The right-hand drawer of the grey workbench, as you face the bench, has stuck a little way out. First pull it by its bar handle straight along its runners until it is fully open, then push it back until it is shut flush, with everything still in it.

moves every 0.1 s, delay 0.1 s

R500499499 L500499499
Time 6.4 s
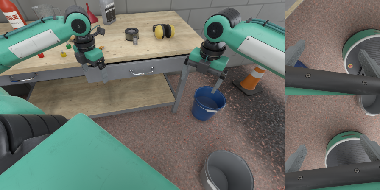C549 R552595346499600499580500440111e612552277 L449597362500600501580500441110e368566325

L501500500501500500500
L503503504503502498500
L506509510508506495500
L509514516513510492500
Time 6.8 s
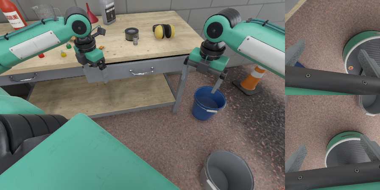C549 R552595346499600499580500440111e612552277 L450598364503600504579500439110e368566324

L513516522518515491500
L516516526524519491500e493521482
L519513528528522491500e493526479
L521507525531525493500e493527477
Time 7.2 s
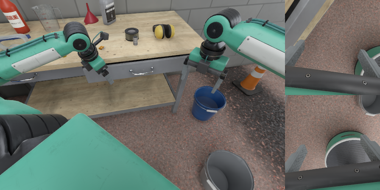C549 R552595346499600499580500440111e612552277 L456606375519593531563512423110e365572318

L523500520534526495500e496526477
L524494514534525497500e496525477
L523490508532522499500e498523480
L520489502528519500500e499519482
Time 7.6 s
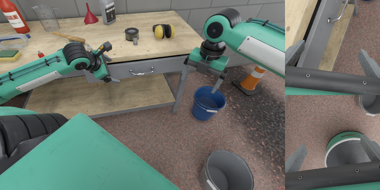C549 R552595346499600499580500440111e612552277 L466606383541569559534549420110e363583309

L517489498522515500500e500516486
L511491497515509500500
L506495498508504500500
L502498498
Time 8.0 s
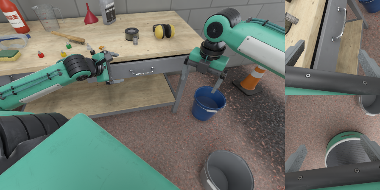C549 R552595346499600499580500440111e612552277 L472602383552551568519571432110e363590303

hold
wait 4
L500498498
L500497498
hold
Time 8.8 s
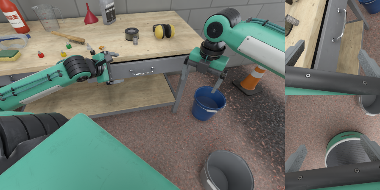C549 R552595346499600499580500440111e612552277 L472602383553550568519571433110e363590302

hold
hold
L504501499501499502460
L509504499502497504460
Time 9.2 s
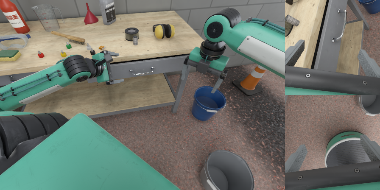C549 R552595346499600499580500440111e612552277 L472602383552550569519572433110e363590302

L516509500503493506460
L520511500505490508462
L517508500505492507500
L510504500503495505500
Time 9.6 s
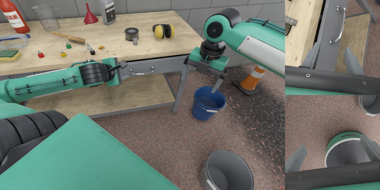C549 R552595346499600499580500440111e612552277 L480606383540551576519577439049e367585316

L508504499502496503500e513475529
L506503499502496503500e513480525
L503503501502496504500e512500516
L505504500502496504500e514526509
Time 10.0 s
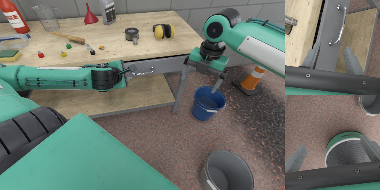C549 R552595346499600499580500440111e612552277 L483607384532550581519580443049e373574330

L512507499503494505500e526562507
L519509500504492507500e541579508
L523511500505491508500e552575509
L523511500506490509500
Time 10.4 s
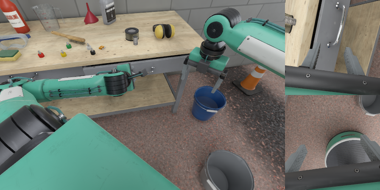C549 R552595346499600499580500440111e612552277 L489611384519548586517584449049e384595334

L522511501506489510500
L521511502506489510500
L520511503506489510500
L518511504506488510500
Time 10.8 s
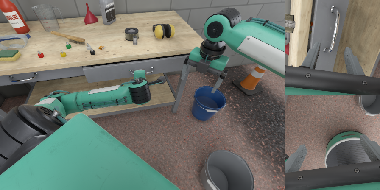C549 R552594346499600499580500440111e612552277 L498617386497542591512590459049e407618337

L513508505506490508500
L507505505504494506500
L502502503502497503500
hold
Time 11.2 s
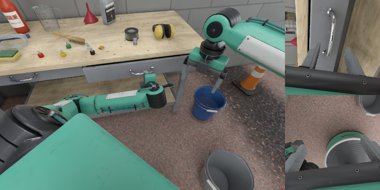C549 R552594346499600499580500440111e612552277 L503620388481535592507594466049e422624339

hold
L500498499500500500500
hold
Le502506494
Le506518482
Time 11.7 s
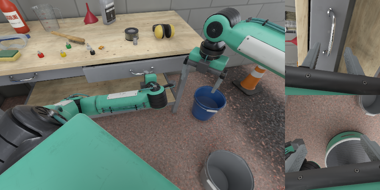C549 R552594346499600499580500440111e612552277 L503620388481534592507594466049e423624339

L501499499e510527473
Le513530469
Le515530467
L501499498e518529465
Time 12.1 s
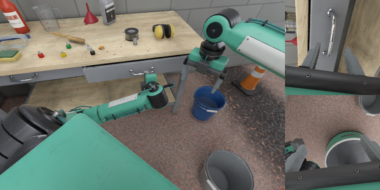C549 R552595346499600499580500440111e612552277 L503621388481535592507594466049e427635329

Le521527463
L501498499501500500500e523525462
Le524521463
Le516513476
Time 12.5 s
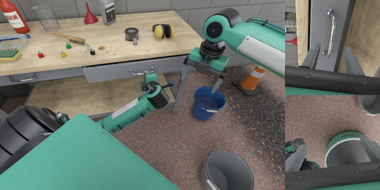C549 R552595346499600499580500440111e612552277 L503621388481535592507594466049e436647313

hold
hold
L499499501500500500492
L496502509
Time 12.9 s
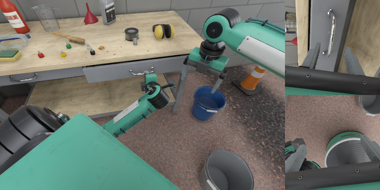C549 R552595346499600499580500440111e612552277 L503621388480534592507594466048e440650307

L494506519500500500492
L491510528
L490511532
L493508525
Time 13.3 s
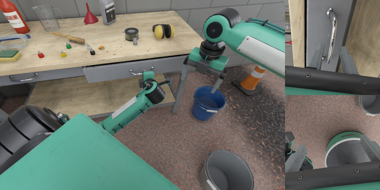C549 R552595346499600499580500440111e612552277 L499624398480535592507594466033e437649309

L496504515
L498501506
L500499501501500500497
hold
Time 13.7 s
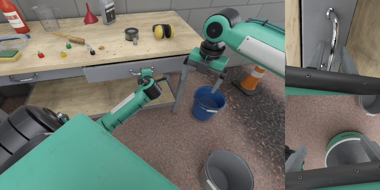C549 R552595346499600499580500440111e612552277 L498626405480534592507594466033e436647312

L500499499500500500470
hold
hold
hold
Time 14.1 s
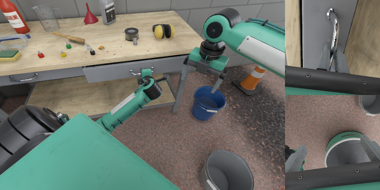C549 R552595346499600499580500440111e612552277 L498626405480534592507594467010e436647312

L500499498
L501499493
L503499485
L505499474
L507499466
L509499458
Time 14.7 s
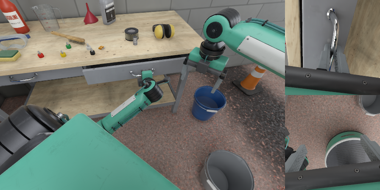C549 R552595346499600499580500440111e612552276 L499626399480534592507594467010e436648309

L510499453
L511499451
L511499451e505507479
L510499452
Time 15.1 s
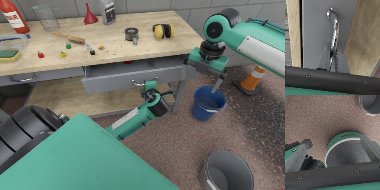C549 R552595346499600499580500440111e612552277 L503626381480534592507594467010e437652300

L511499452
L511499452e514510460
L511499451e516510452
L511498451e517507446
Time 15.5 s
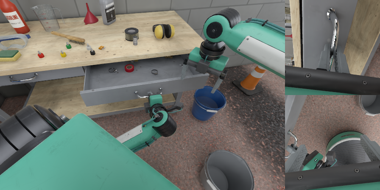C549 R552595346499600499580500440111e612552277 L507627361480534592507594467010e441655287

L511498452500501499500e513504452
L510498457e509501460
L509498463e510498459
L508498471e508497466
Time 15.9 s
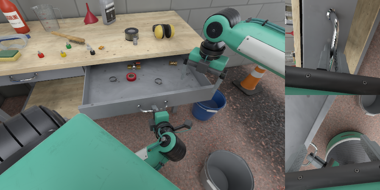C549 R552595346499600499580500440111e612552277 L511627341480534592507594467010e446657267

L507498476
L505498481
L505497485
L504497487
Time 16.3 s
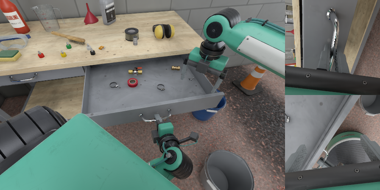C549 R552595346499600499580500440111e612552277 L513627331480534592507594467010e448656256

L504497489
L503497493
hold
hold
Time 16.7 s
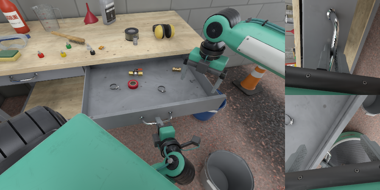C549 R552595346499600499580500440111e612552277 L514627328480534592507594467010e448656254

L501498503
L499498513
L496498529
L493498542
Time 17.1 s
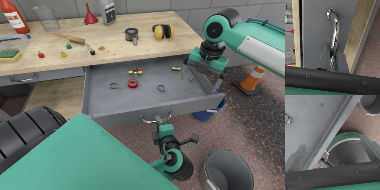C548 R552594346499600499580500440111e612552277 L513627332480534592507594466010e448656256

L492498549
R500500499 L491498552e499503535
L491499552e499501537
R500499499 L491499552
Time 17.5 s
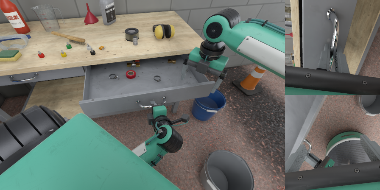C549 R552595346499600499580500440111e612552277 L509627352480535592507594466010e448657267

L491499552
L491499553
L490499553
L490499552
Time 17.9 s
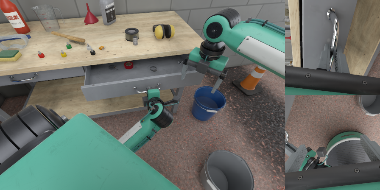C549 R552595346499600499580500440111e612552277 L504627374481534592507594466010e447657281

L490499552
L490499553
L490499553
L490499551
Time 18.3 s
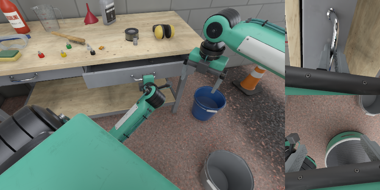C549 R552595346499600499580500440111e612552277 L499626397481534592507594466010e446654295

L491499546e499490531
L492499540e499490528
L494499533
L495499526
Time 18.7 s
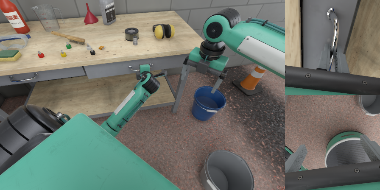C549 R552595346499600499580500440111e612552277 L496626415481534592507594467010e445650307

L496499520
L497499515
L498499511
L499499507
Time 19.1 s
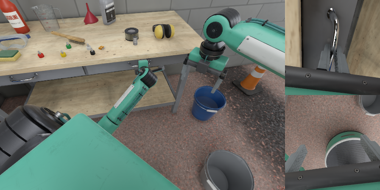C549 R552595346499600499580500440111e612552277 L494626423481534592507594467010e445648312

hold
L499499507500500500500
hold
L499499506
hold
L499499505
L500499503500500500529
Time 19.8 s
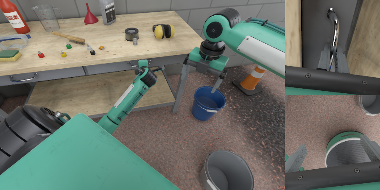C549 R552595346499600499580500440111e612552277 L494626423481535592507594466010e445648313

hold
hold
hold
L500497497501500500509
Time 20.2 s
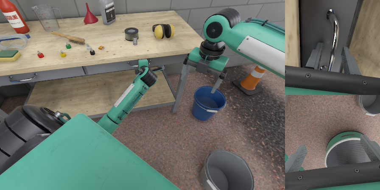C549 R552595346499600499580500440111e612552277 L494627424481535592507594466039e446648313

R501499499 L501496492
L503493484500500500513
R500499499 L506488470
L509481458501500500512
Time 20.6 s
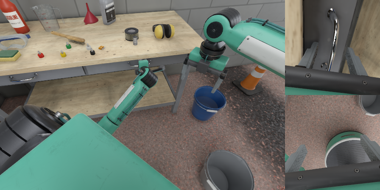C549 R552595346499600499580500440111e612552276 L495626420481535592507594466060e446648311

L510479452
L510478453501499500506
L508486465
L504492479
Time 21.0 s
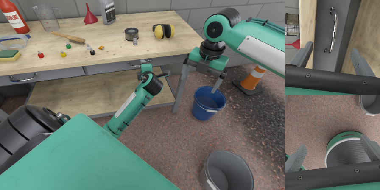C549 R552594346499600499580500440111e612552277 L499618402481534592507594467077e448652304

L502497490
hold
L500499499
hold
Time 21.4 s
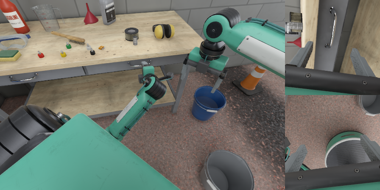C549 R552595346499600499580500440111e612552277 L500616396480534592507594467077e449652302

hold
hold
hold
hold
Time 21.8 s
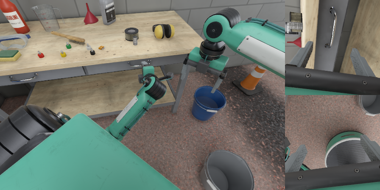C549 R552595346499600499580500440111e612552277 L500616396480534592507594467077e449652302

hold
hold
hold
hold
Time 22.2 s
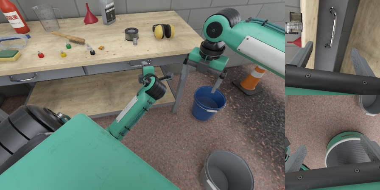C549 R552595346499600499580500440111e612552277 L500616396480534592507594467077e449652302

done
